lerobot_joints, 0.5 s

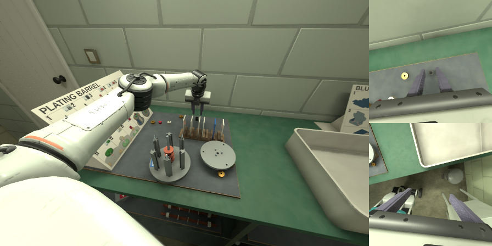R joints -12 130 27 103 -49 91 -153, 383 -348 289, 0 0 -100, 0 -100 0, 128. L joints 93 21 -109 35 -86 64 -144, 731 321 69, 35 13 -93, 33 -94 0, 35. Torso joints 367. Head 32 38. Camera 143 46 489, 67 42 -62, 53 -85 0
{"right_j1.pos": -11.7, "right_j2.pos": 130.4, "right_j3.pos": 26.8, "right_j4.pos": 102.9, "right_j5.pos": -49.1, "right_j6.pos": 90.6, "right_j7.pos": -152.9, "right_grip.pos": 100, "left_j1.pos": 93.5, "left_j2.pos": 21.0, "left_j3.pos": -109.1, "left_j4.pos": 35.3, "left_j5.pos": -86.3, "left_j6.pos": 64.4, "left_j7.pos": -144.1, "left_grip.pos": 28, "t1.pos": 367.4, "pan.pos": 32.2, "tilt.pos": 38.0}

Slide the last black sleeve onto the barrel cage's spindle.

{"right_j1.pos": -11.7, "right_j2.pos": 130.4, "right_j3.pos": 26.8, "right_j4.pos": 102.9, "right_j5.pos": -49.1, "right_j6.pos": 90.6, "right_j7.pos": -152.9, "right_grip.pos": 100, "left_j1.pos": 91.9, "left_j2.pos": 21.0, "left_j3.pos": -109.1, "left_j4.pos": 35.0, "left_j5.pos": -86.6, "left_j6.pos": 62.7, "left_j7.pos": -143.8, "left_grip.pos": 28, "t1.pos": 367.3, "pan.pos": 32.2, "tilt.pos": 38.0}
